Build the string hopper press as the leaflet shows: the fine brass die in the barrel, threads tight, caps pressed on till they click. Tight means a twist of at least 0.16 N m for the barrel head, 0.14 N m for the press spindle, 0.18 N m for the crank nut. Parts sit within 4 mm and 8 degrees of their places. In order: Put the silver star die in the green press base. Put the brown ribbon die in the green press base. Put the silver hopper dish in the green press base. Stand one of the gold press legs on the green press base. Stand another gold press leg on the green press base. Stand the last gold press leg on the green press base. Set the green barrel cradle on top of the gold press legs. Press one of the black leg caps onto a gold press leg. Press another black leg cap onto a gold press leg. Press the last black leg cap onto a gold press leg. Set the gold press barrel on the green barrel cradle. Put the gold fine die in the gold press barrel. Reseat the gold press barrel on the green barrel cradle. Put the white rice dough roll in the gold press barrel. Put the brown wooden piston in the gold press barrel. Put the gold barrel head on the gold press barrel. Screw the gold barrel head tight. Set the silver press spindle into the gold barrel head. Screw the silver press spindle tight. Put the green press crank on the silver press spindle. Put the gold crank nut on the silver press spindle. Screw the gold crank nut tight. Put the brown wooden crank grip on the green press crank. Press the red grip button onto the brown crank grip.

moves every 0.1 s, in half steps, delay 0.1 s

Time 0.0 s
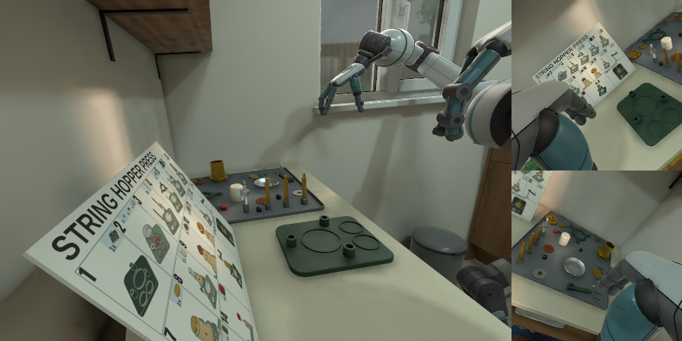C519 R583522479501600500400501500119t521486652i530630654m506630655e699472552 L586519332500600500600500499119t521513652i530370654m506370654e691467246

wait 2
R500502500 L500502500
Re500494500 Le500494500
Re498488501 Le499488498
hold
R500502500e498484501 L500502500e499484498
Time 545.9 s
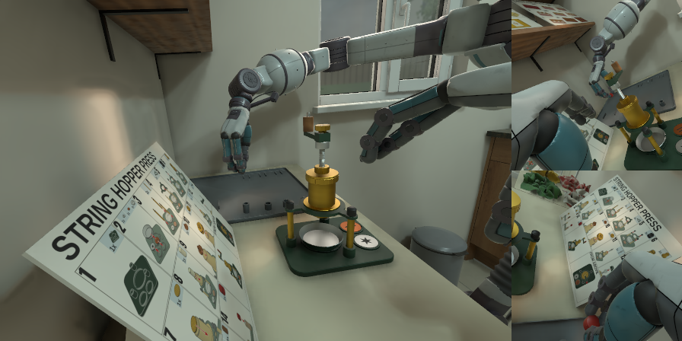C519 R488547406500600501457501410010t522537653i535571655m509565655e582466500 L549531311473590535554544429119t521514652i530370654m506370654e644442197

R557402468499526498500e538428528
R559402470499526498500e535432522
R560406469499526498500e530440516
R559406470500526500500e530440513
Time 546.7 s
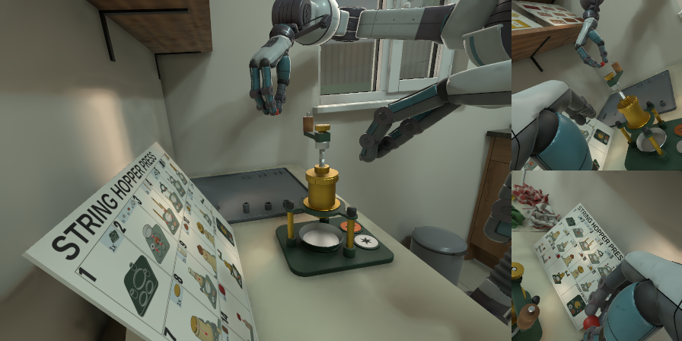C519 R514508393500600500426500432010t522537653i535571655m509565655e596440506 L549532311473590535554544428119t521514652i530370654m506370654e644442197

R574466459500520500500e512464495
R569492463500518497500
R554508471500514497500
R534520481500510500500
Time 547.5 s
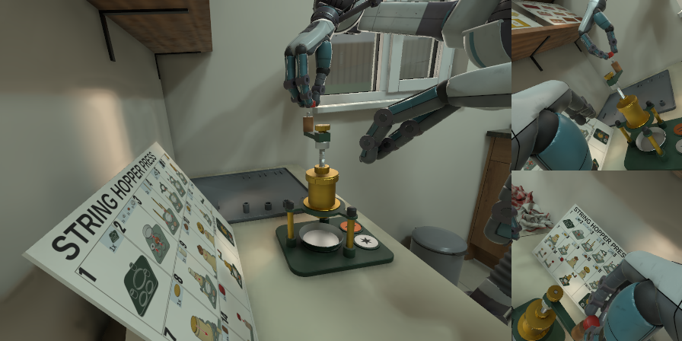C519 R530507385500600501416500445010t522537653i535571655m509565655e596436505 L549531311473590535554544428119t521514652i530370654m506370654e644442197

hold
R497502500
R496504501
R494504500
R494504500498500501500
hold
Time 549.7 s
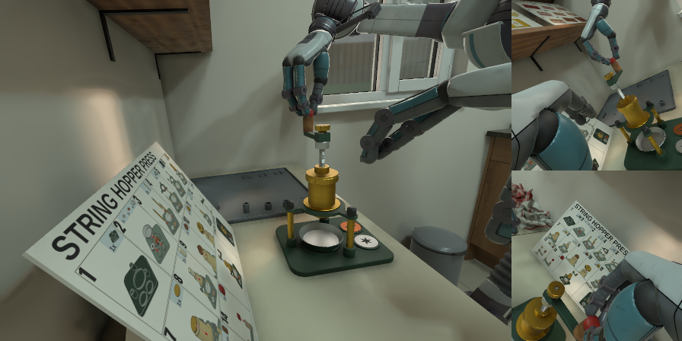C519 R528513384499600500417499445011t521536653i534570655m509565654e595438505 L549531311473590535554544429119t521514652i530370654m506370654e644442197

R500514500t501516496i498490497
R498512501t502518495i498490496m500494497
R498512501i498490496
hold
Rm499495498
R500510500t501511498i499494498m499497499
R500504500t500502500i500499500m500499500
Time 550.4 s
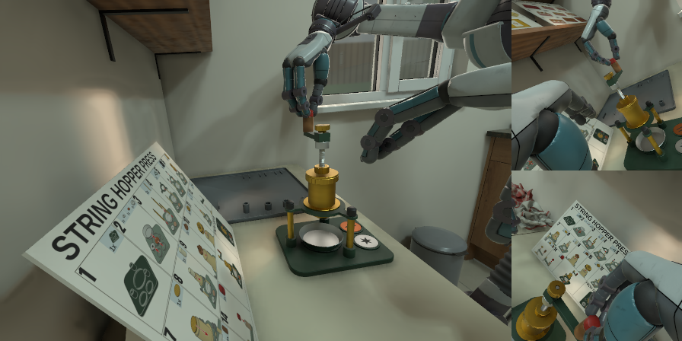C519 R529513385499600500417499445010t521537653i534570654m509565654e595438505 L550531311473590535554544428119t521514652i530370654m506370654e644442197

R500500500t500499500i500501500m501500500
Rm501501500
Rt500499500i500501500
R501500502m500502500
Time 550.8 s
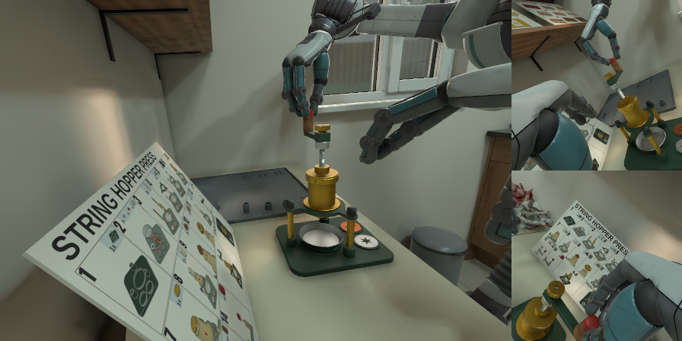C519 R528513385500600500417500445014t521534654i534572655m510566654e595438505 L549531311473590535554544429119t521514652i530370654m506370654e644442197

R501494502t500496500i500504500m500505500
R500482500t500494499i500510499m500513499
R501468502t500492499i500515499m499521500
R504454507t500491500i499514500m499519501
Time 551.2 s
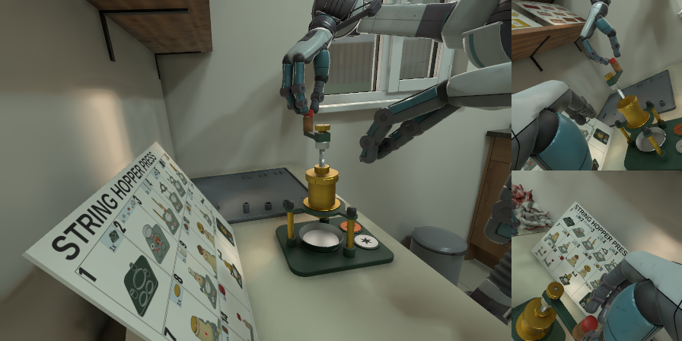C519 R529509385499600500417499445030t521529653i534581654m510578653e596437505 L549531311473590535554544428119t521514652i530370654m506370654e644442197

R514448519t500490500i499511500m499515501e530482516
R524450540t500489500i500509500m500510500e549488532
R535460555t500490500i500509500m500509500
R536472559t500494500
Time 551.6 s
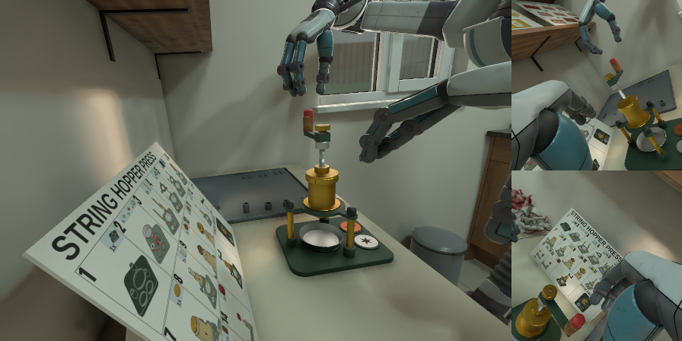C519 R533500392499600500416499445058t521517653i534595654m509595654e605435511 L549531310473590535554545429119t521514652i530370654m506370654e644442197

R532480552t501499500
R523486541
R515492527t500503500
R508494512
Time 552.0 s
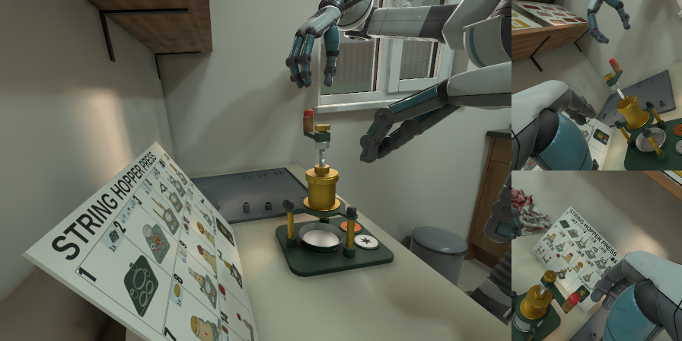C519 R538496401499600500417499445062t521516653i534598654m509598654e614440518 L549531311473590535554544429119t521514652i530370654m506370654e644442197

Rt500502500
hold
hold
hold
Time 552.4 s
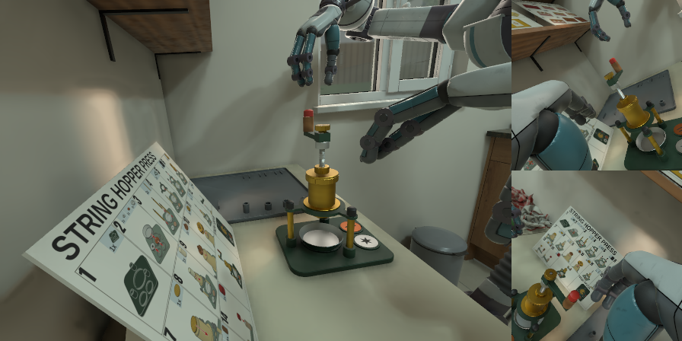C519 R539496401499600500417500445060t521517653i534598654m509598654e615440519 L549531311473590535554544429119t521514652i530370654m506370654e644442197

hold
hold
hold
hold
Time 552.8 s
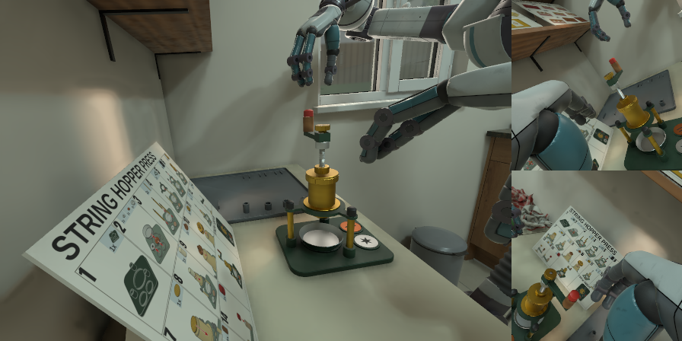C519 R539496401500600500417500445060t521517653i534598654m509598654e614440519 L549531311473590535554544428119t521514652i530370654m506370654e644442197

hold
hold
hold
hold
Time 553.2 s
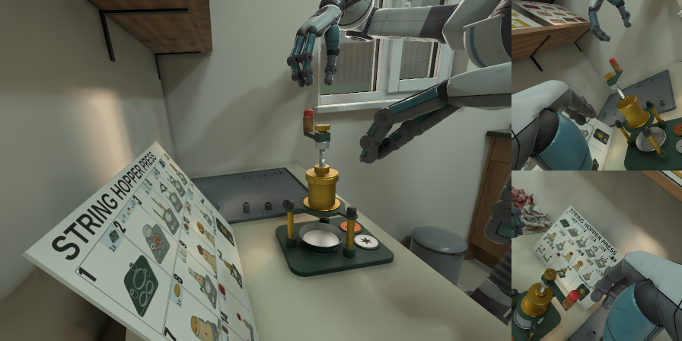C519 R539496401500600500417500445060t521517653i534598654m509598654e614440518 L549531311473590535554544428119t521514652i530370654m506370654e644442197

done
